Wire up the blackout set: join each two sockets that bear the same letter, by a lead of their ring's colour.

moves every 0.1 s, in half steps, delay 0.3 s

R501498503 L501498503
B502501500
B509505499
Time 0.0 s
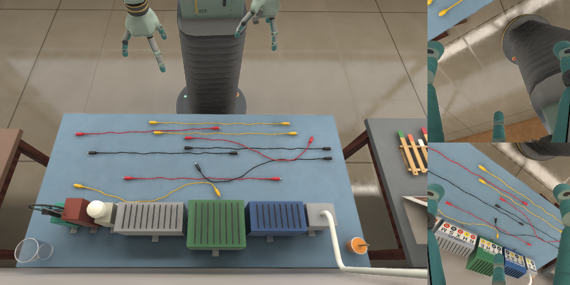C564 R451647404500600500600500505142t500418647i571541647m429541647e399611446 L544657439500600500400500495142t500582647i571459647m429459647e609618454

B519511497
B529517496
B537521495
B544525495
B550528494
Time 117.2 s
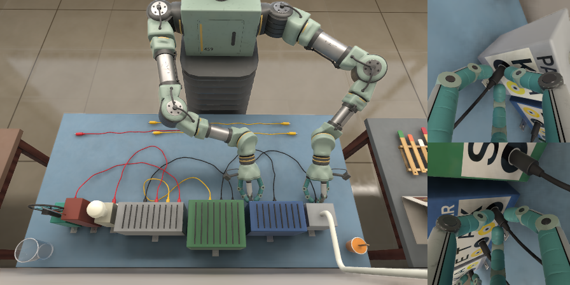C564 R539737306514559420520577560020t500483646i516508646m483508646e466679369 L602736305500561421499421439021t500518646i517491646m483491646e635660400

R456470587510510516500t500499500i501501500e483480494 L492472589511480501500e527492537
R430470591514524517500t500499500e483478494 L488470593513468500500e518496524
R406472589516536518500 L483472591514458502500
R392476587517546516500 L480478587513450501500
R386480582518550515500e488468492 L478482582510446502500
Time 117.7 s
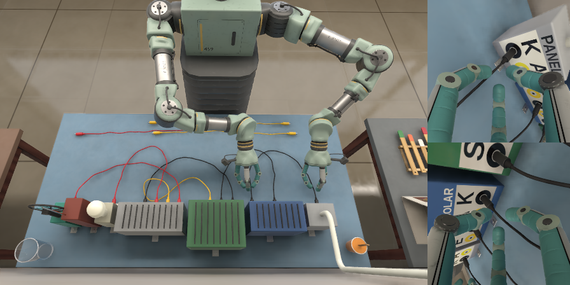C564 R533732322506564423517575564023t500481646i517510646m483510646e461676367 L602732321507565424506424435023t500520646i517490646m483491647e641658409

R385484577515554511500 L476484577510446502500
R384486575513558510500 L475486574507444503500
R387486574512560508500 L475490574507444503500
R388488572511562505500 L473492573505444502500e448494432
R388492572507564503500 L471494573504444502500e437486425
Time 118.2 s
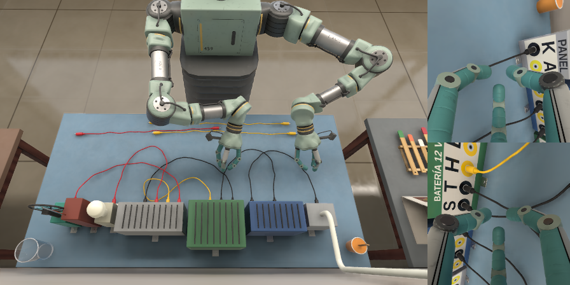C564 R508729339474571435533570563024t500480646i518510646m483510646e457668366 L598728339532571437533430437023t500520646i517490646m483491647e637658404

R391496571505564502500 L470494570502444501500
R393498570504566502500 L469496567501446498500
R396498569502566501500 L469498567501446498500
R398500568500568500500e466468502 L467502568501446498500
R400504569500566500500e453484503 L468506571500444500500
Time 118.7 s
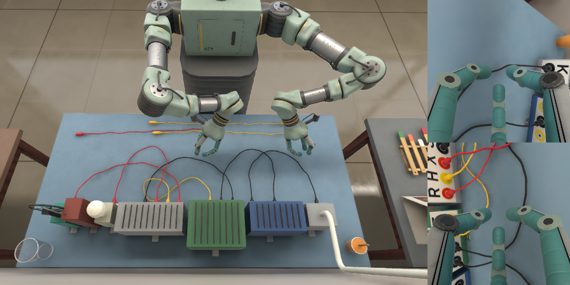C564 R484728355447573457556568546024t500480646i518510646m483510646e455651365 L593727355552573457557432454023t500520646i517490646m483491647e625655389

R404510570500566500500 L466508570500444500500
R406516571500564500500 L465514572500444500500
R412520572500564500500 L464518574500446500500
R423528568500558500500 L466528570500452500500
R438538559502548501500 L472538562500462500500
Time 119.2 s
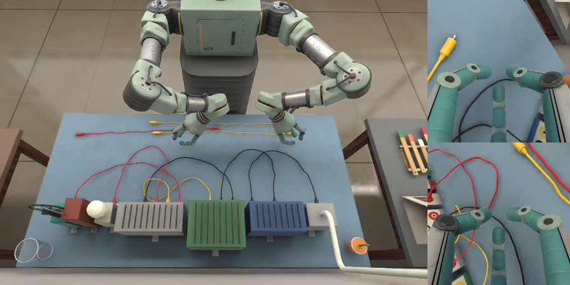C564 R462729370433573487572568514024t500480646i518510646m483510646e446646365 L587729371565573481570432480023t500520646i517490646m483491647e606647376

R457542546502532501500e454546505 L480542548500472500500
R478538529e472546503 L490536531
R491526516500506500500e488532501 L495526515
R499512506e500518500
Re500506500
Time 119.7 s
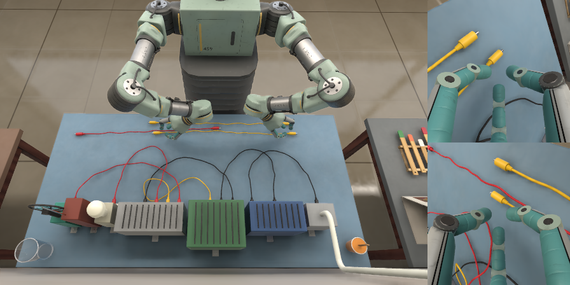C564 R449737383432573509572568491024t500480646i518510646m483510646e435652366 L581737383568573499573432500023t500520646i517490646m483491647e595652370

hold
L499498502
hold
hold
hold
R502498501 L502498501
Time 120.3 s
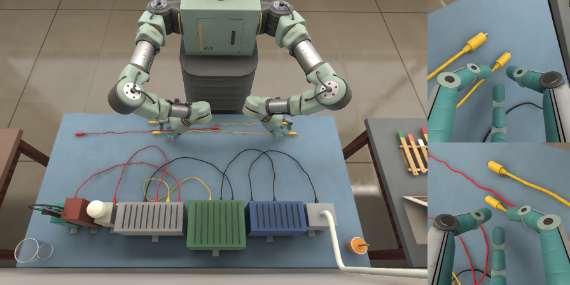C564 R449739383432573510572568490024t500480646i518510646m483510646e435653366 L581739384568573499573432500023t500520646i517490646m483491647e595654370

hold
hold
R501498503
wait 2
R492498503 L505498502501500498500
R485498504499498502500 L514498504
R471500506499492506500 L525500503501500494500e516510507
R462504507499484511500 L532504502501500489500e520522509
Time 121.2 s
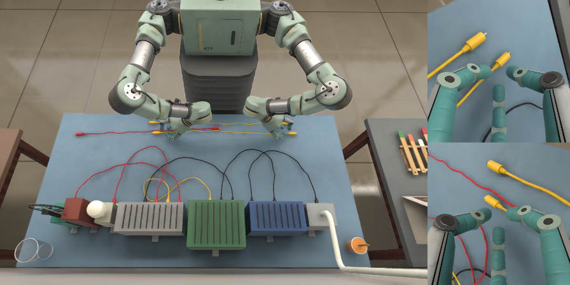C564 R450739383432573510572568490024t500480646i518510646m483510646e435653366 L581739383568573499573432500023t500520646i517490646m483491647e596654370

R459508508501476516500 L535508501499500482500e511532505
R464510508500472520500 L532512502498500479500
R473516507501476518500e520530496 L523520502499500482500
R478522505499484511500e506538501 L517528501501500489500
R485522504e489542506 L510526502501500494500
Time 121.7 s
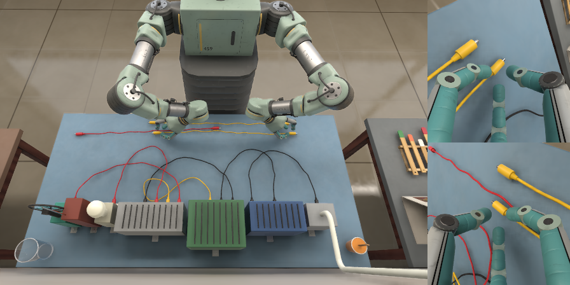C564 R443740384427568503568573497024t500480646i518510646m483510646e436655366 L588740383573568500568427499023t500520646i517490646m483491647e598658371

R492516503499498502500e487532505 L505518502
R498508499 L501508503
R500502491
R500500485 L499500502
R502500481 Lm500498500
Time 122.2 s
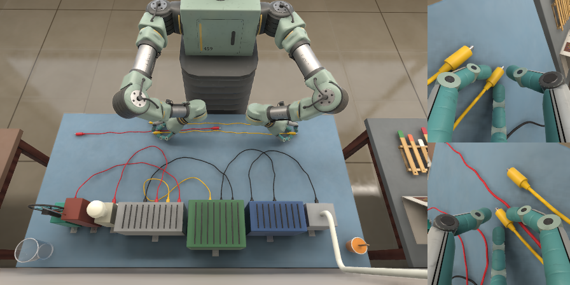C564 R439744384423563496563578503024t500480646i518510646m483510646e436662367 L591745384578562500562422499023t500520646i517490646m483491647e596663371

R501504489
R500506500 Li500498501
R499506506
Ri499503501 Lm499497501
Ri500504502 Li501497501
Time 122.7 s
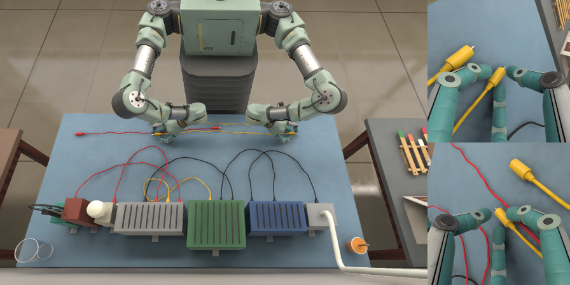C564 R439745381422563496563578503023t500480646i518508646m483510646e435662367 L591746383578563500563422499023t500520646i517491646m483492646e596663371

Ri500505502
Ri501506502m500502500 Lm499496501
Rt500504500i497503502m504500500 Lt500496500i497500501m503499501
R497504503t500505500i497501501m504499500 L499502502t500495500i496501500m504501500
R497506503t500505500i496501501 L499504502i495502500m504501500
R497506501t500505500i495500500m504498500 L499506502t500495500i495502500m505502500
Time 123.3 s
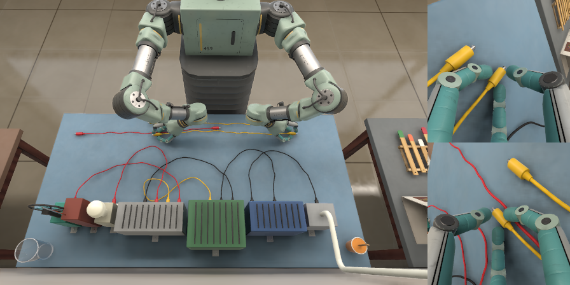C564 R440746382423563496563578503021t500481647i516506646m483509646e435663367 L591746384578563500563422499022t500519646i516491647m483491646e596663371

R497506501t500505500i498502501m501500501 Lt500495500i499499500m500498500
R497506501t500502499i497502499m502500499 L499504502t500495500i500498500
Rt500505497i492500497m507498497 L502502501t500499499i495500498m505499499
R497496501t500508496i488498495m512496495 L499494502t500497497i491502496m509502497
R499484502i488498495 L499484502t500494496i488504495m512503495
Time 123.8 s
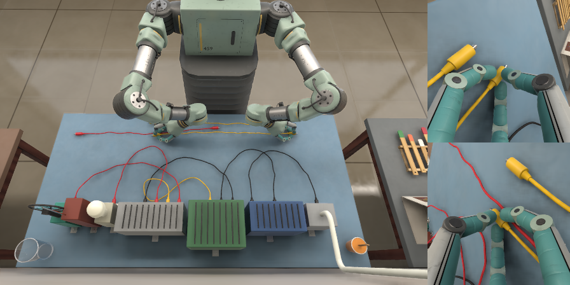C564 R440746382423563496563578503010t500489647i513502646m486505646e435663367 L591746384578563500563422499011t500511647i513496646m486495646e596664371

R501470503m512497495 L497468501
R505460504 L495460502t500496498
R505468504 L494468504i489504494
L497482503
R499494502
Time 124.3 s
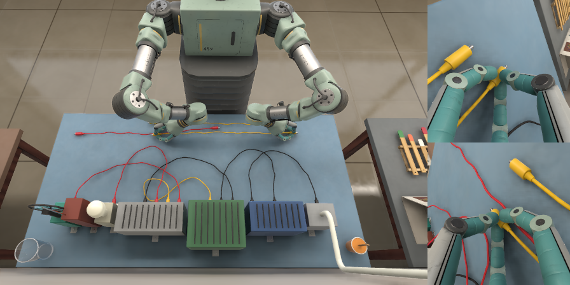C564 R440743382423563496563578503007t500492645i512503645m488505646e436660366 L590743383578563500563422499008t500510645i512496646m487496646e596660371

L500496500m511504494
Li489503494
Li489502495
hold
R499492502 L499492502
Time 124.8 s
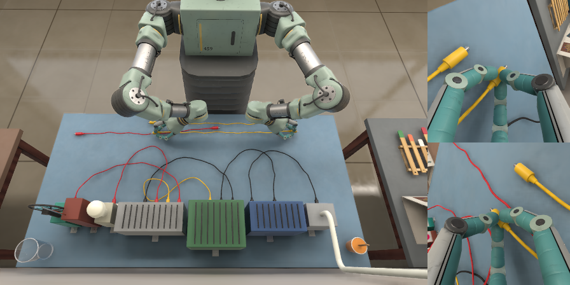C564 R440741382423563496563578503007t500492645i512503645m488505646e436658366 L590741383578563500563422499008t500510645i512497646m487496645e595658370

R501478498500498500500e491486500 L499478497500502500500i488503495
R514462489500492500500e505474498 L501462487500508500500
R539450472500478500500 L505448469500520500500m512503495e518462508
R569446455500464500500 L511446452500532500500i488503494
R597452441500450500500 L515454439500546500500t500497499
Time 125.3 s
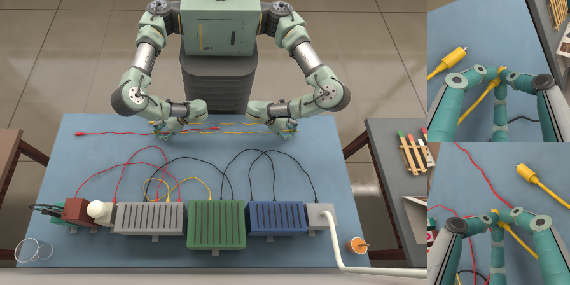C564 R441738381423563495563578504007t500492645i512503645m488505646e436656366 L590738383578563499563422498008t500510645i512496646m487496645e596655370

R614462433500442500500e582480494 L517464433500552500500m512503494
R623472433500438500500e579496496 L516472431498556499500
R625480434500438500500e571510499 L513482433498558499500
R626486437498438499500e557522500 L508486433500558500500
R628490437498438499500e544536500 L507490437500558500500i488502494
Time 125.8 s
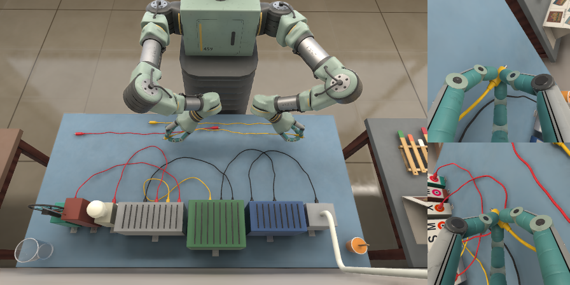C564 R461729368429563468558577526007t500492645i512503645m488505646e452649365 L593729369573563475559422479008t500510645i512496646m487496646e605649375

R627494439498438499500 L505492436498556499500
R629496438498440499500e528548502 L505494436498556499500e559542549
R630498437495442496500m511495494e516562503 L503496435498556499500e578534575
R633502436494444493500 L500498434497558501500t500498498
R634504434494446489500 L500502434499558502500
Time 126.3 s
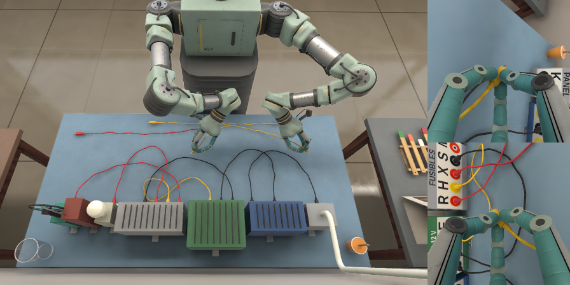C564 R490727353451563440540578549007t500492645i512503645m488505646e463655365 L595728353557563447545422456008t500510645i512496646m487496646e623658388

R634506434495448487500 L496504432497560501500
R632506433494450484500 L495506429498560499500
R629512429493452481500e502562514 L493510429498558499500t500498499e534496546
R628514427494454480500e523534513 L494512427498556499500e525500536
R620516425496460476500 L493514424497550501500
